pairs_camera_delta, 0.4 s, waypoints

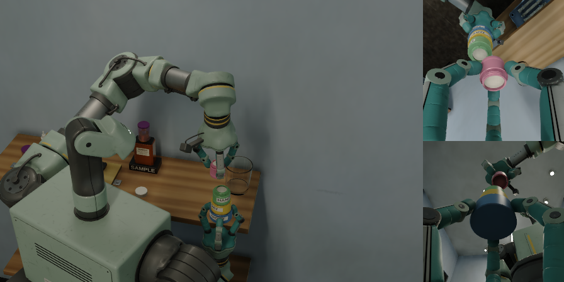R 24 187 1431, 3 -80 -60, -91 22 -35, 52, tips 0 -34 146, 30 16 146, -30 17 146. L 16 61 1358, 2 72 69, -92 -26 30, 33, tips 0 25 147, 21 -13 146, -21 -12 147. Base. Camera 1165, 3 -80 -60

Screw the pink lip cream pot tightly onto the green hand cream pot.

R: position x=+0 y=+0 z=+0 rotation rx=-0.1 ry=+0.1 rz=-0.1 grip=-15 thumb thumb_x=-1 thumb_y=+22 thumb_z=-8 index index_x=-22 index_y=-13 index_z=-9 middle middle_x=+25 middle_y=-17 middle_z=-12 | L: position x=+13 y=+21 z=-5 rotation rx=-0.1 ry=+0.5 rz=-0.4 grip=-15 thumb thumb_x=+0 thumb_y=-7 thumb_z=-3 index index_x=-8 index_y=+5 index_z=-3 middle middle_x=+8 middle_y=+6 middle_z=-3 | base forward=+0 left=+0 turn_left=+0.0
